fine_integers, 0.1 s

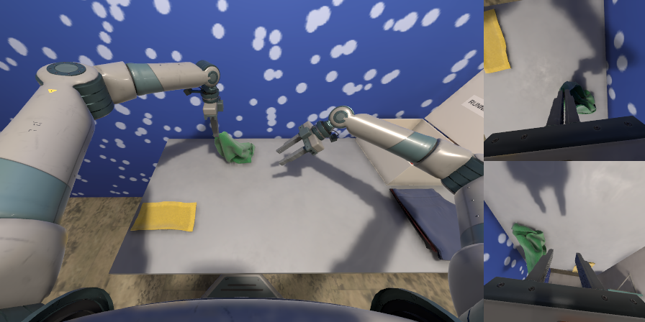R 605 -169 181, 1 65 -76, -100 -1 -2, 56. L 719 119 214, 0 0 -100, 100 1 0, 4. Base. Head 0 49. Camera 135 -1 691, 66 0 -75, 0 -100 0
60515,-16857,18119,-18169,17917,6514,5641,71898,11861,21384,22092,22325,19,445,0,0,0,16,8500

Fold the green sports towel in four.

59786,-17910,18592,-17839,17601,7122,6041,71026,11286,25329,22113,22357,-13,0,10,-15,1,19,8489
